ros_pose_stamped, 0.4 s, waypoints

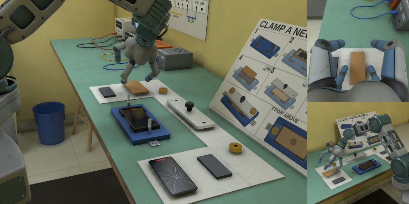R 663 159 73, 28 60 -74, 41 -78 -47, 101, tips 0 -60 157, 60 0 157, 0 60 157, -60 0 157. Base. Camera -73 -592 387, 69 61 -39, 67 -74 2
pose: {position: {x: 0.6628, y: 0.1591, z: 0.0729}, orientation: {x: -0.921, y: -0.158, z: -0.204, w: 0.293}}
gripper: {position: 0.1014}
thumb: {thumb_x: 0.0000, thumb_y: -0.0602, thumb_z: 0.1574}
index: {index_x: 0.0602, index_y: 0.0000, index_z: 0.1575}
middle: {middle_x: 0.0000, middle_y: 0.0602, middle_z: 0.1575}
ring: {ring_x: -0.0602, ring_y: 0.0000, ring_z: 0.1575}
base: {forward: 0.0000, left: 0.0000, turn_left: 0.000}

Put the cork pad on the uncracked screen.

pose: {position: {x: 0.6620, y: 0.1593, z: 0.0467}, orientation: {x: -0.921, y: -0.158, z: -0.204, w: 0.293}}
gripper: {position: 0.1017}
thumb: {thumb_x: 0.0000, thumb_y: -0.0604, thumb_z: 0.1574}
index: {index_x: 0.0603, index_y: 0.0000, index_z: 0.1578}
middle: {middle_x: 0.0000, middle_y: 0.0603, middle_z: 0.1578}
ring: {ring_x: -0.0603, ring_y: 0.0000, ring_z: 0.1578}
